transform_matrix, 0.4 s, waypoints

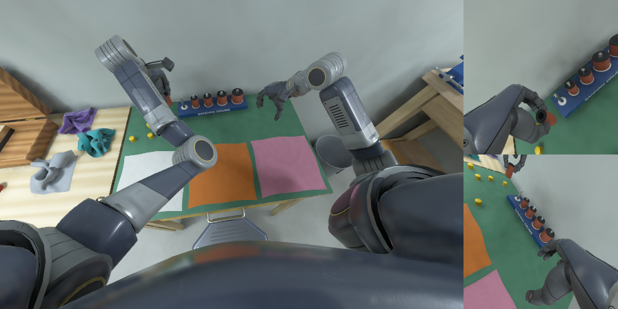R 506 -210 962, 0 0 -100, 87 49 0, 70, tips 15 4 125, 24 89 125, 6 89 125, -10 40 66, -22 39 59. L 629 178 976, -1 0 -100, -100 9 1, 18, tips 16 -29 124, 24 -63 126, 6 -61 126, -10 -43 56, -22 -42 51. Base. Head -8 61. Camera 99 -11 1394, 48 -7 -87, -14 -99 0
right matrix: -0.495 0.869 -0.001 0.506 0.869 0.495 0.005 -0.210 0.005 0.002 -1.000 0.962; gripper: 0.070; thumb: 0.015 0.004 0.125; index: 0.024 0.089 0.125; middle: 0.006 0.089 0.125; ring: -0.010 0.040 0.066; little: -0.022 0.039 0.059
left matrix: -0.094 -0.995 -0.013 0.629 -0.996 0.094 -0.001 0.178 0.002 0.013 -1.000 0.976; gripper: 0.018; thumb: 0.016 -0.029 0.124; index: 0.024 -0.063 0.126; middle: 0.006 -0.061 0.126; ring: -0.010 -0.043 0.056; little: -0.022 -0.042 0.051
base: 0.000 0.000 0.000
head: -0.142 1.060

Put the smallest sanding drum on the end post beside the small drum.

right index: 0.024 0.090 0.125; ring: -0.010 0.040 0.065
left matrix: -0.128 -0.992 -0.002 0.686 -0.992 0.128 0.001 0.144 -0.001 0.003 -1.000 0.973; gripper: 0.003; thumb: 0.016 -0.049 0.118; index: 0.022 -0.054 0.122; middle: 0.005 -0.050 0.121; ring: -0.011 -0.044 0.055
